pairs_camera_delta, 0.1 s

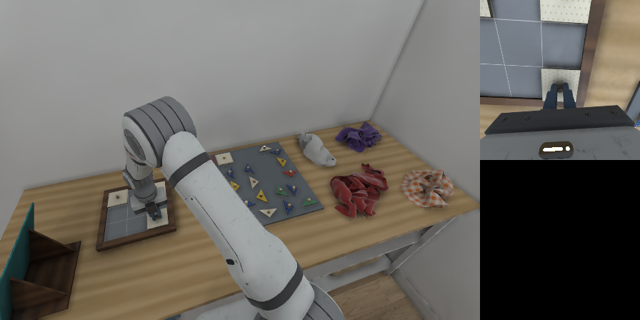R -311 208 851, 0 73 69, 90 -29 31, 11. Base. Camera 1577, 0 -73 -68

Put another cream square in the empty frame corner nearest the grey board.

position x=+1 y=+3 z=+2 rotation rx=+0.1 ry=+0.0 rz=+0.0 grip=-11
